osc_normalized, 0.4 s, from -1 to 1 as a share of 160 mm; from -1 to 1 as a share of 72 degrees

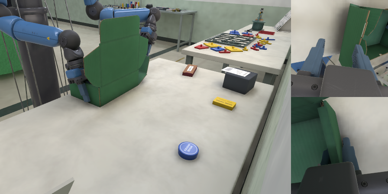R 445 -116 22, 34 1 -94, 2 -100 0, 14. L 407 289 112, 15 -60 -78, 3 -79 61, 52. Base. Camera 1028 -570 408, -50 73 -47, 81 59 4

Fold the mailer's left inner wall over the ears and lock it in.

[0.000, 0.000, 0.000, 0.000, 0.000, 0.000, 0.80, 0.012, -0.075, -0.353, -0.176, 0.041, -0.044, -0.10, 0.000, 0.000, 0.000]
